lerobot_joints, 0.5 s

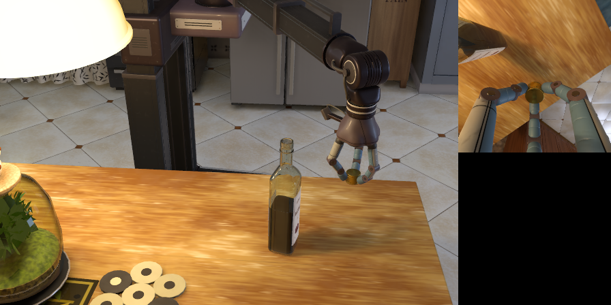R joints 59 259 229 0 -90 -80, 526 -797 190, 0 0 -100, 93 36 0, 27, tips 0 -22 146, 19 11 146, -18 10 146. Torso joints 727. Camera 473 -1832 867, -18 83 -52, 98 20 -2
{"j1.pos": 59.2, "j2.pos": 259.2, "j3.pos": 228.8, "j4.pos": 0.1, "j5.pos": -90.0, "j6.pos": -80.1, "grip.pos": 19, "thumb_x.pos": 0.0, "thumb_y.pos": -21.7, "thumb_z.pos": 145.7, "index_x.pos": 18.9, "index_y.pos": 10.9, "index_z.pos": 146.1, "middle_x.pos": -17.9, "middle_y.pos": 9.8, "middle_z.pos": 146.3, "t1.pos": 726.6}

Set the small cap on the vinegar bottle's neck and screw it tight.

{"j1.pos": 59.2, "j2.pos": 259.2, "j3.pos": 228.9, "j4.pos": 0.0, "j5.pos": -90.0, "j6.pos": -80.1, "grip.pos": 8, "thumb_x.pos": 0.0, "thumb_y.pos": -9.4, "thumb_z.pos": 140.3, "index_x.pos": 1.3, "index_y.pos": 2.4, "index_z.pos": 137.8, "middle_x.pos": 0.4, "middle_y.pos": 0.0, "middle_z.pos": 137.0, "t1.pos": 784.6}
